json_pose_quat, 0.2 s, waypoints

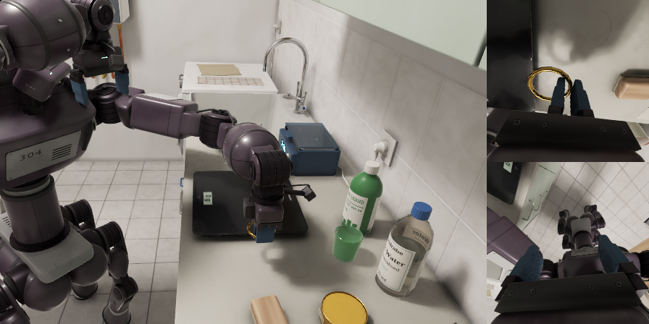R 453 76 328, 0 0 -100, 0 -100 0, 94. L 870 177 81, 1 1 -100, 73 -69 0, 13. Camera 1200 -357 623, -52 69 -50, 78 63 6
{"right": {"position": [0.453, 0.076, 0.328], "rotation": [0.001, -1.000, 0.000, 0.001], "gripper": 0.094}, "left": {"position": [0.870, 0.177, 0.081], "rotation": [0.003, -0.918, -0.395, -0.007], "gripper": 0.013}}

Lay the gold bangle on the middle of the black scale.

{"right": {"position": [0.453, 0.077, 0.329], "rotation": [0.000, -1.000, 0.000, 0.001]}, "left": {"position": [0.834, 0.220, 0.082], "rotation": [0.007, -0.919, -0.395, -0.003], "gripper": 0.000}}
